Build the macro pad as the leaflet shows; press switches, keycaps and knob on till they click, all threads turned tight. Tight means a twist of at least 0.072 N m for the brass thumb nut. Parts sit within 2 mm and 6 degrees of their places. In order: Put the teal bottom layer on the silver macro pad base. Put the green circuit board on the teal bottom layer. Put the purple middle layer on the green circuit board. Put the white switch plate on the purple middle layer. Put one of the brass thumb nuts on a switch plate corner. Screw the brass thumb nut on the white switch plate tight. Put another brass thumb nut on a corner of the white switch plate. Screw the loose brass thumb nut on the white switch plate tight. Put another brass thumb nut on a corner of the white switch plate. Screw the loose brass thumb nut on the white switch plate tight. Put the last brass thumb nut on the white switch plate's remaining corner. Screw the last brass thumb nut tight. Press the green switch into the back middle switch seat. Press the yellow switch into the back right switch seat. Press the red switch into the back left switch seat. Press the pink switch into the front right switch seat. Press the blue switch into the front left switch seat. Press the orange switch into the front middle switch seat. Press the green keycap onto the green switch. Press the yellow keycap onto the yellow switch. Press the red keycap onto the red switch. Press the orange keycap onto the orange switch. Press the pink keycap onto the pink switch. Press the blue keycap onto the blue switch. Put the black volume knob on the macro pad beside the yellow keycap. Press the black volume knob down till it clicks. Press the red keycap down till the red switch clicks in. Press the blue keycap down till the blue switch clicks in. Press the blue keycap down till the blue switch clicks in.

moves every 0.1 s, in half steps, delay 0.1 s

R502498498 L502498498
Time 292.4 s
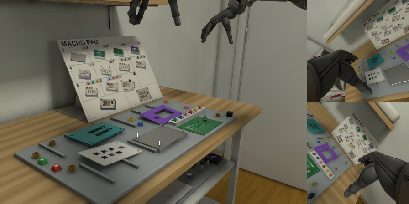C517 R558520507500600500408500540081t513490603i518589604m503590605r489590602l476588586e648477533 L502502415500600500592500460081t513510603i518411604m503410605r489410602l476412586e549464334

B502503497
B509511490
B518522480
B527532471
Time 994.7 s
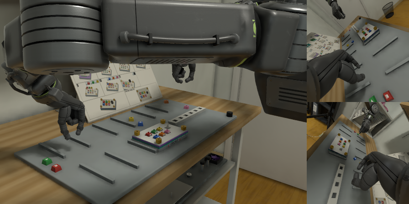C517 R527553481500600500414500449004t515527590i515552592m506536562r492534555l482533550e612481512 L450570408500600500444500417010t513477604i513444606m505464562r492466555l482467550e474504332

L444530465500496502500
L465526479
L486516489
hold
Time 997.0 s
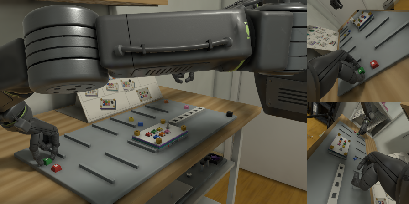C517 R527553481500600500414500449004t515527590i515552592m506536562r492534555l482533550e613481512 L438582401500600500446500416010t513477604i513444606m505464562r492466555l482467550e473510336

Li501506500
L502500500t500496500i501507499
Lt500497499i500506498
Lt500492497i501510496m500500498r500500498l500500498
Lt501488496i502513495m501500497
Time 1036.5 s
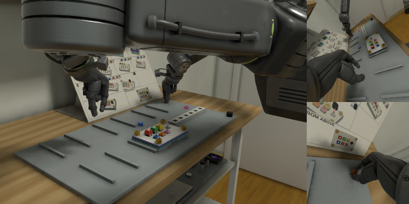C517 R516582526500600499479501598002t512529604i513551606m506536560r492534553l482533548e590504513 L468553409500600500467500406011t512477604i512444605m506464562r492467556l482467550e481496318

Rr500500498
Rm500500497r500500498l500500498
hold
Rm500500497r500500498l500500498
Rl501499499
Ri502488497l501499500
hold
Ri502488496
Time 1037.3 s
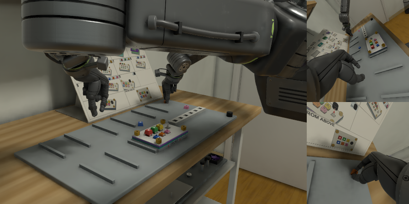C517 R517582526500600499479501598002t512529604i513551606m506536554r492533550l483532545e590504513 L468553409500600500467500406011t512477604i512444605m506464562r492467556l482467550e481496318

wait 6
R502496498
R502488498
R502470498
R501454494500496500500
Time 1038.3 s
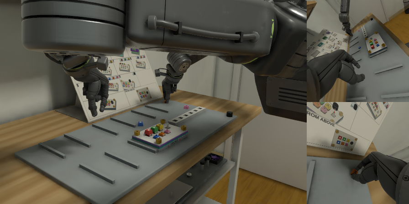C517 R517582526500600499479501598002t512529605i513551606m506536554r492533550l483532546e590504513 L468554409500600500467500406011t512477604i512444605m506464562r492467556l482467550e481496318

R501444476500482500500e514468503
R499446451500466500500e518464502 Le498504502
R495460422500446500500
R493480399500432500500
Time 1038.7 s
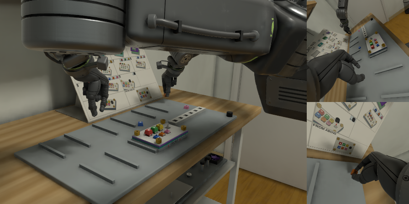C517 R516573523500600499471501596002t512529605i513551606m506536554r492533550l483532546e593499514 L468553409500600500467500406011t512477604i512444605m506464562r492467556l482467550e481496318

R492492386500422500500
R491498380500418500500e506494501
R491500380500418500500e500494500
R491500378498418500500e494492499
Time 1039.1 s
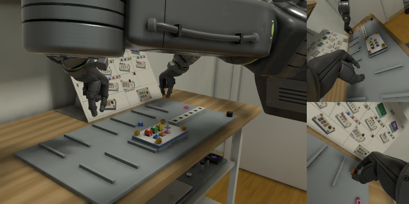C517 R514571505500600500434500575002t512529605i513551606m506536554r492533550l483532546e595497514 L468553409500600500467500406011t512477604i512444605m506464562r492467556l482467550e481497318

R491500378498418502500e485492495
R491500378498416502500e475490491
R491500380498416502500
R491500380498416500500
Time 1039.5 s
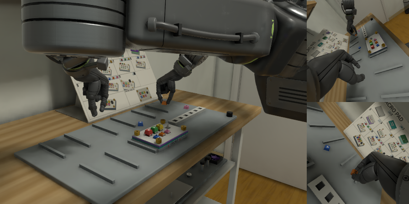C517 R513571487500600501409500541002t512529605i513551606m506536554r492533550l483532546e593495513 L468553409500600500467500406011t512477604i512444605m506464562r492467556l482467550e481497318

R493498380498418500500
R493498378498418500500e442474474
R491500378498418502500e430466464
R491500380498418502500e418454449
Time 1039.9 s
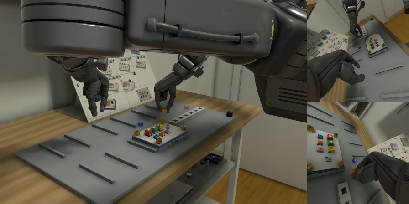C517 R511571464501600501401501487002t512529604i513551606m506536554r492533550l483532546e585493510 L468553409500600500467500406011t512477604i512444605m506464562r492467556l482467550e481497318

R490500384498420502500e411446436
R493498389498424500500e414452430
R493500403500434500500e426470439
R493502421500446502500e445498457
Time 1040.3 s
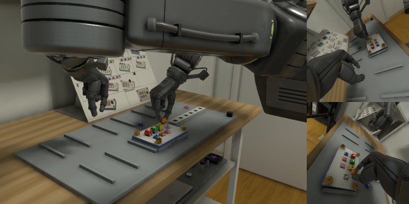C517 R509571444501600500418501443002t512529604i513551606m506536554r492533550l483532546e571484501 L468553409500600500467500406011t512477604i512444605m506464562r492467556l482467550e481497318

R496508446498462502500e462516474
R501514465498476502500e478522489
hold
R504506493
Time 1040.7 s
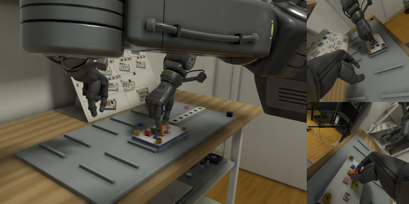C517 R508572433500600500435501424002t512529604i513551606m506536554r492533550l483532546e563485495 L468554409500600500467500406011t512477604i512444605m506464562r492467556l482467550e481497318

hold
hold
L502498500
hold
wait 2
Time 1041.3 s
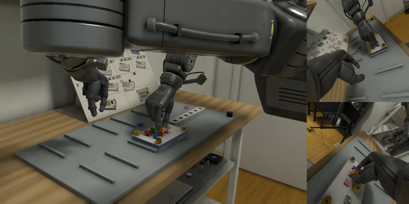C517 R508573432500600500437500423002t512529604i513551606m506536554r492533550l483532546e563486495 L468553409500600500467500406011t512477604i512444605m506464562r492467556l482467550e481497318

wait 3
R504500501
R506502501500504500500e503506505
Re503514507
R504504501
Re502518509
R502504500
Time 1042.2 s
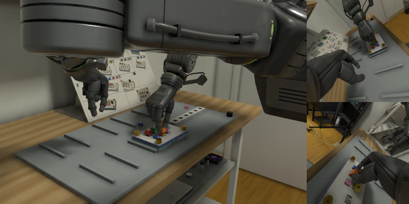C517 R508573432500600500435500424002t512529604i513551606m506536554r492533550l483532546e563487496 L468553409500600500467500406011t512477604i512444605m506464562r492467556l482467550e481497318

R504504501
R504504499
R504504499
hold
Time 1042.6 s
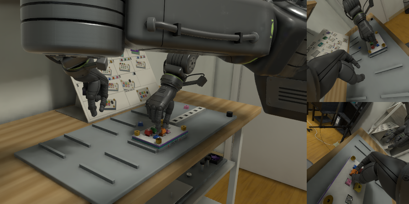C517 R508574432500600500435500424002t512529604i513551606m506536554r492533550l483532546e563489496 L468553409500600500467500406011t512477604i512444605m506464562r492467556l482467550e481497318

hold
hold
hold
R502502500
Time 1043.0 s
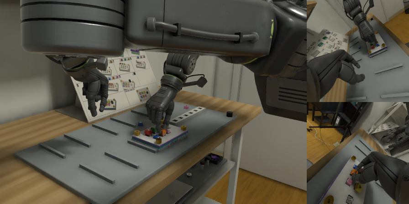C517 R508575432500600500435500424002t512529604i513551606m506536554r492533550l483532546e563489496 L468553409500600500467500406011t512477604i512444605m506464562r492467556l482467550e481497318

R502506500
R504510501
R504512501
R504516501
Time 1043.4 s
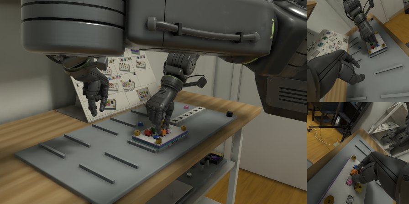C517 R508575432500600500435500424002t512529605i513551606m506536554r492533550l483532546e563489496 L468553409500600500467500406011t512477604i512444605m506464562r492467556l482467550e481497318

R502518500
Rl500499500
hold
hold
R504510501t501507498i501494498
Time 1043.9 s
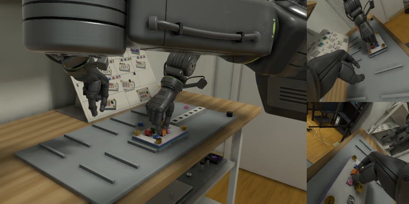C517 R508576432500600500435500424003t512528605i513551606m506536554r492533550l482531546e563490496 L468553409500600500467500406011t512477604i512444605m506464562r492467556l482467550e481497318

R504504501t500501500i500500501l500501500
R504500501t500499500i500501500
R502496500t500498500i500501500
Rt500498500i500501499
R504494501t500497500i500502500
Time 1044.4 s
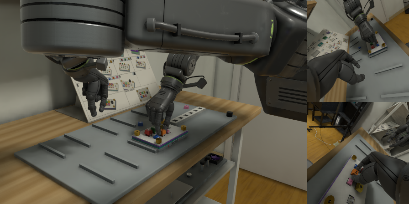C517 R508575432500600500435500424006t512526605i513553606m506536554r492533550l482532546e563490496 L468554409500600500467500406011t512477604i512444605m506464562r492467556l482467550e481497318

R504486501t500497500i500503500
R505474505m500500502r500500502l500500501
R513468529500498500500r500500503
R523468558500496500500t501500500m500500505r500500503l500500501
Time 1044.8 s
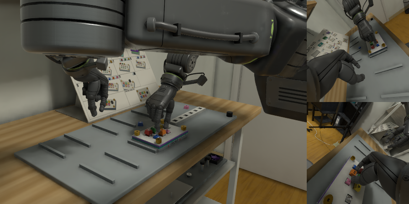C517 R508573433500600500435500424010t512523605i513556606m506536555r492533551l482532546e564489497 L468553409500600500467500406011t512477604i512444605m506464562r492467556l482467550e481497318

R536480589500492500500i500499500r500501503l500500501
R542490610500490500500m500500504r500501503l500500501
R546500621500488500500m500501503r500500502l501500501e606552564
R547502625500488500500m500500502l501500501e608550554
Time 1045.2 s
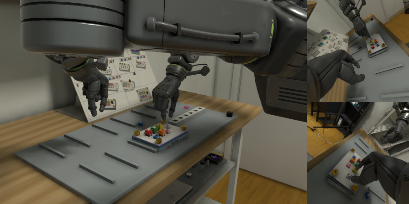C517 R513569448500600500439500421010t512523605i513556606m506536560r492534554l482532547e577491506 L468553409500600500467500406011t512477604i512444605m506464562r492467556l482467550e481497318

R547502625500488500500m500500502r500500501l500500501e600544540
R547502625500488498500l500500501
R547504625500488498500l500500501
R545504625500490498500l500500501
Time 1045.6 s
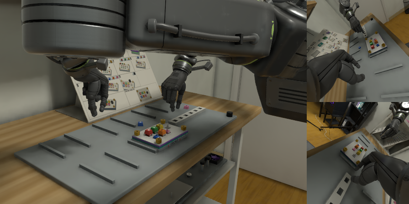C517 R521570469499600500444500417010t513523605i513556606m506536562r492534555l482532548e595499514 L468553409500600500467500406011t512477604i512444605m506464562r492467556l482467550e481497318

R544504627500490500500e561526510
R544504627500490500500e550518506
R545504625502488500500l500501501e538514503
R546508621502488498500e528514501
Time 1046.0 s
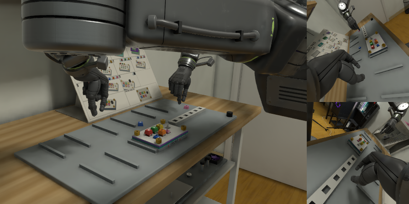C517 R528570491499600499450499414010t513523605i513556606m506536562r492534556l482532549e607504516 L468553409500600500467500406011t512477604i512444605m506464562r492467556l482467550e481496318

R539516603502490498500e514514501
R531528581
R519534549502496498500
R510532524
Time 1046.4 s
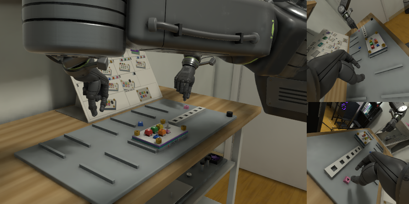C517 R534574508499600500454499411010t513523605i513556606m506536562r492534556l482533550e612506516 L468553409500600500467500406011t512477604i512444605m506464562r492467556l482467550e481497318

R503522507
hold
hold
hold
